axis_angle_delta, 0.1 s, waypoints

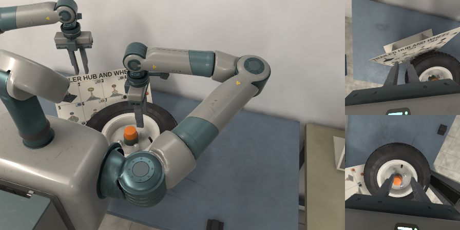R 407 -97 298, 0 0 -100, -98 -17 0, 59. L 560 220 323, 0 0 -100, 34 -94 0, 27. Base. Camera -279 -412 1086, 67 20 -72, 29 -96 1

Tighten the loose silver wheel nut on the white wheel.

right position: 1.9 -8.0 2.5; rotation: -0.37 0.30 0.88 1.0; gripper: 7.0
left position: 0.0 0.0 0.0; rotation: 0.21 0.15 0.97 0.2
base: 0.0 0.1 0.0
